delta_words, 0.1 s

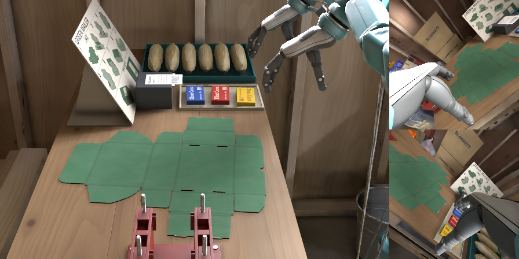R 222 568 1472, 0 100 0, -100 0 -1, 96, tips 15 -12 123, 21 106 124, 4 106 125. L 217 495 1092, 0 100 0, 100 0 1, 96, tips 15 12 123, 21 -106 124, 4 -106 125. Base. Camera 772, 0 48 88, 100 0 0

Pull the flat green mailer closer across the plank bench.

R down 3 L down 3
